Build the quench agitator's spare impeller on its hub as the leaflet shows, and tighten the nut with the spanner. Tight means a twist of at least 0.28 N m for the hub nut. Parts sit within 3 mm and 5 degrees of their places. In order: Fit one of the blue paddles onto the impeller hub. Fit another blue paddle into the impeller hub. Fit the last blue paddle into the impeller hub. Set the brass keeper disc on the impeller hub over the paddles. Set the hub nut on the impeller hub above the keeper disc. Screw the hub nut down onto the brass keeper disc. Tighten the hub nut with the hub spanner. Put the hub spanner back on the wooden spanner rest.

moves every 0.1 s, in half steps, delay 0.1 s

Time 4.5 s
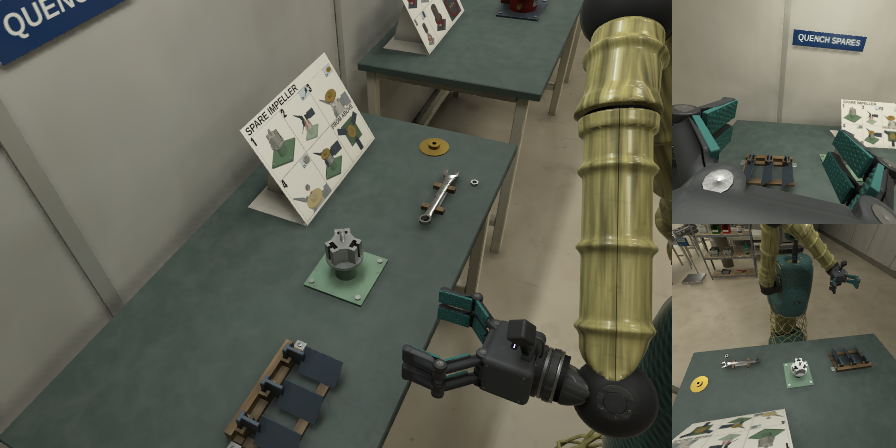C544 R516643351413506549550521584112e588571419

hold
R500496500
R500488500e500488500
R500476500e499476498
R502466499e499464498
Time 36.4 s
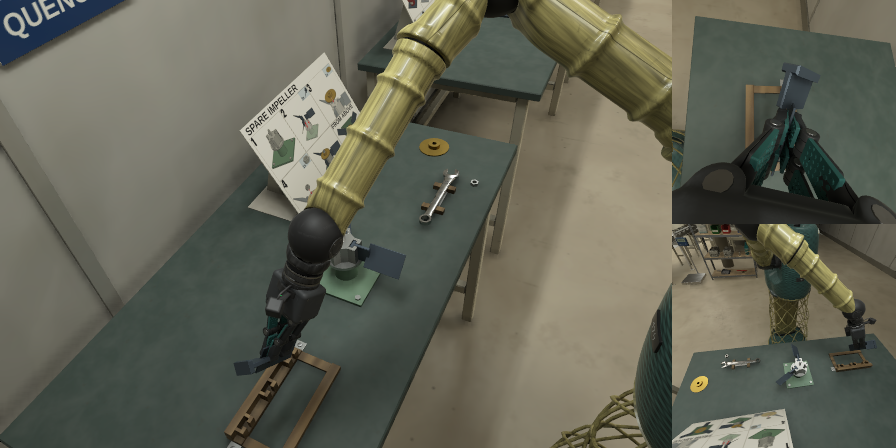C544 R457689379461588473426488566003e555573460

R509470557562426516500e520466494
R510476558563426511500
R510484561563426508500
R509490564563426503500
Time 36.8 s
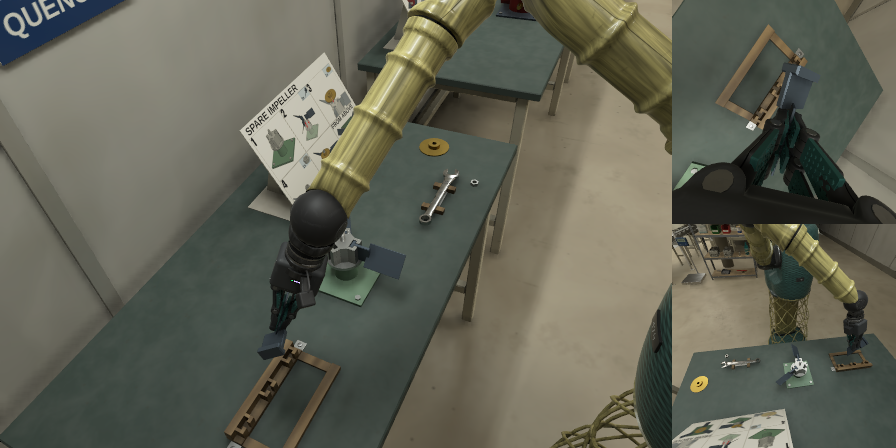C544 R460682393460592496408460497003e560564459

R512496564562426499500
R512498564563426494500e507474478
R513500566563428489500e504474473
R512498564564428484500e503478472
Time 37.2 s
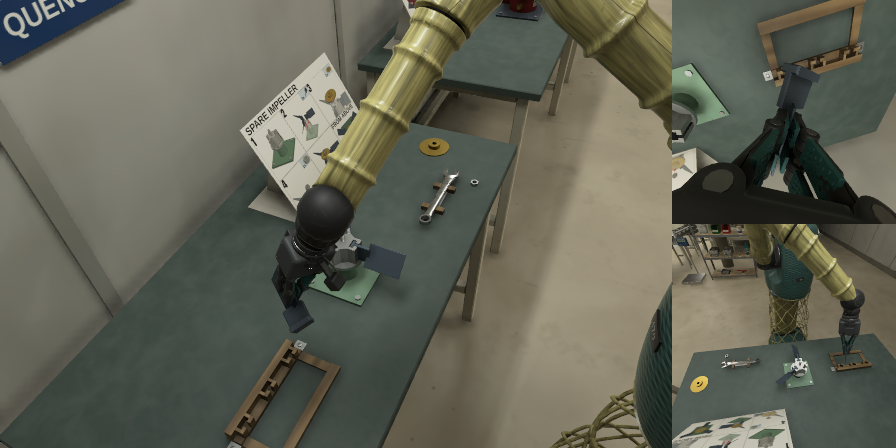C544 R462682405460591515423475442003e561560457

R510498565563428479500e501478470
R512500567563430475500
R512500567563430472500
R512498564562434467500
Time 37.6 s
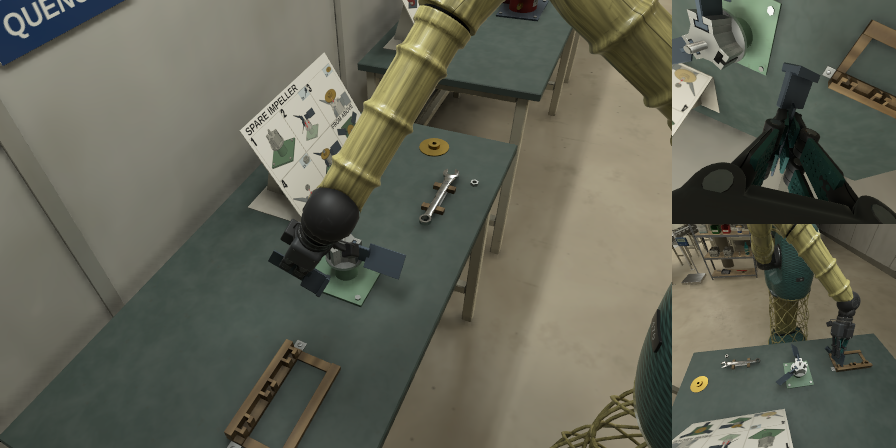C544 R464682422461584538471527408003e562554449

R514500563562436463500
R513500561558440461500
R510504558555446460500
R509524545542460469500
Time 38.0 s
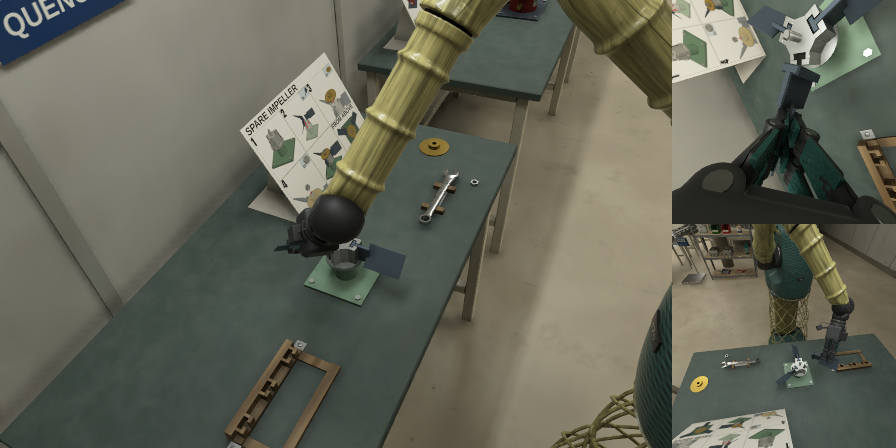C544 R467682435462575555522565427003e561551441

R506548527529474478500
R503554512515488490500
R501544504
R502522499502500499500
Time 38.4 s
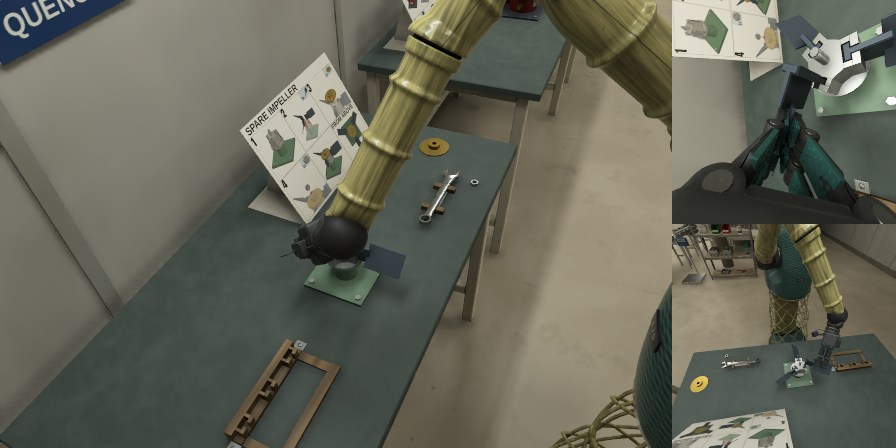C544 R467691439463571560537571439003e556555437

hold
R502498499
hold
hold
